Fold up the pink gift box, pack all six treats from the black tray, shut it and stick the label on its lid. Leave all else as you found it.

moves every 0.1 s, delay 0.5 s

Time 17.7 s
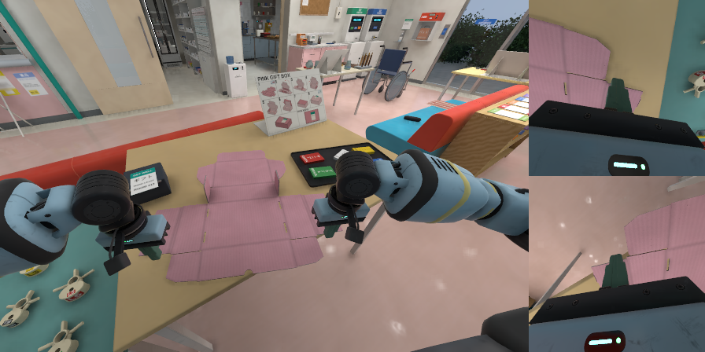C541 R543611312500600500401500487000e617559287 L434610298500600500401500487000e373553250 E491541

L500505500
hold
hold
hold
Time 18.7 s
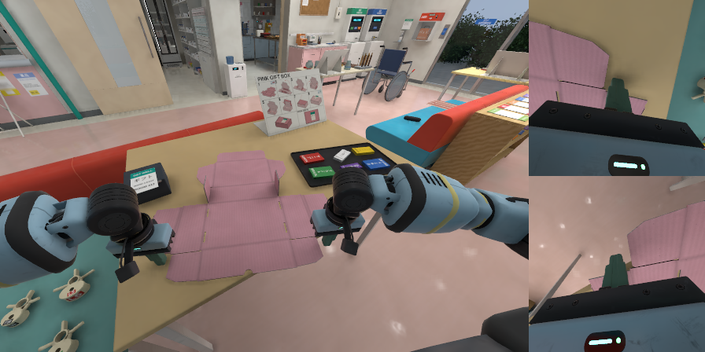C541 R543617311500600500401500487000e616561287 L434615298500600500401500487000e374555250 E491541

R494483499 L507482501
R492481498 L509480501
R489481498 L511480502
R489485498 L511485501
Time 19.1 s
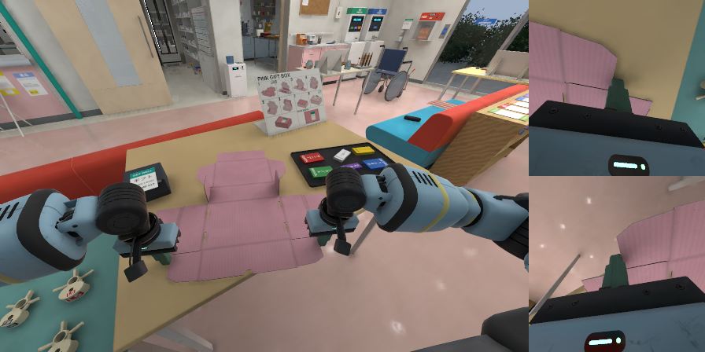C541 R540616311501600500401501487000e614561289 L437614299499600500401499487000e375556253 E491541

R499500500499500504500 L501500500501500496500
R511516502499500507500 L489515498501501493500e486504481
R516519502499500508500 L485520498501500492500
R514513502500500507500 L486516498501500493500
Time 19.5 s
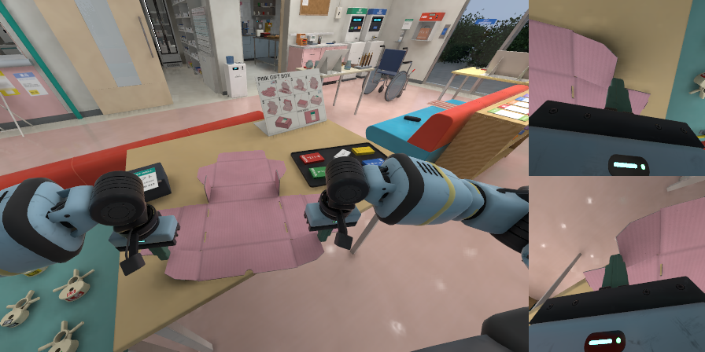C541 R538608310501600500401501487000e612558291 L439606299499600500401499487000e376553255 E491541

R508507501 L492509499
L497503500500500498500
hold
hold
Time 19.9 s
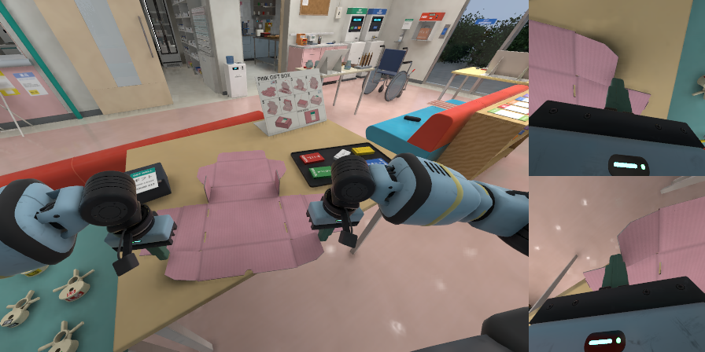C541 R541612311493600499401493487000e617560286 L437610298506600501401506487000e373554249 E491541

R495503499 L506504500
R490506499499500501500 L511507501
R490504499 L510505502500500499500
R492499499500500503500 L507498502501499497500
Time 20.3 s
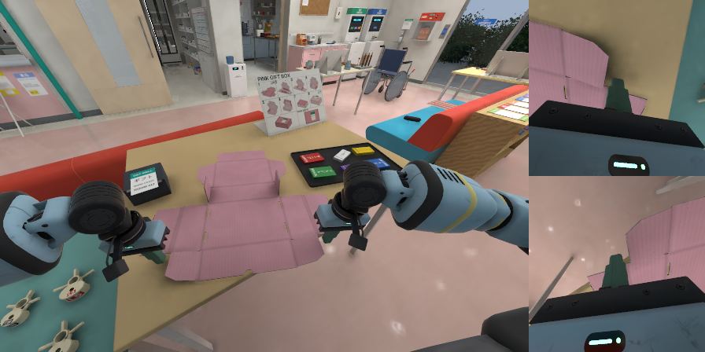C541 R543614311490599499401490487000e620560284 L435612298510599501401511488000e371555246 E491541

R492490499499500509500 L508489501502499491500
R489484498498499516500 L512481501502500485500
R486482498498499518500 L515480501502501483500
R484484498498500517500e512496490 L516483502503500483500
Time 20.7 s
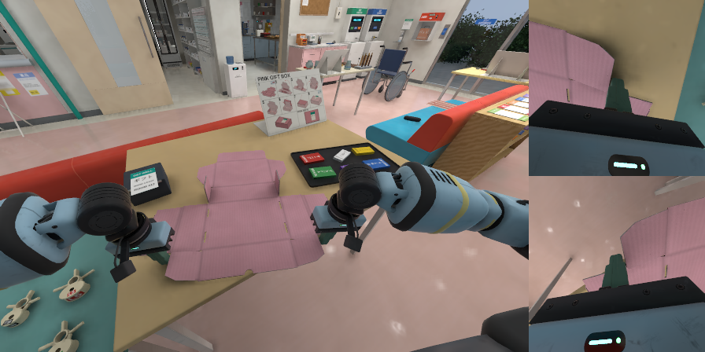C541 R540615311489599498401489488000e618561285 L438614299511599501401511487000e372556248 E491541

R482487497498500516500 L517488502502500484500
R483490498499500514500 L517490502502500486500
R485494498499500509500 L516494502501500491500
R486497498 L515498502
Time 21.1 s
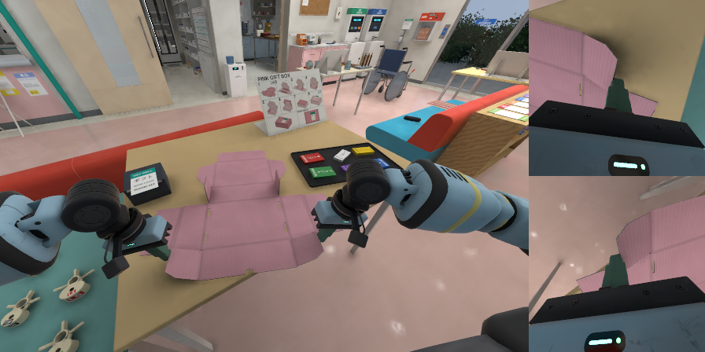C541 R536609310471596496405471488000e622561281 L441607299528596504405528488000e370556244 E491541

R484497498 L516498502
R482496498 L517496502e507497513
R479497498500500498500 L521496503500500502500
R477499498501500496500 L523499503500500504500
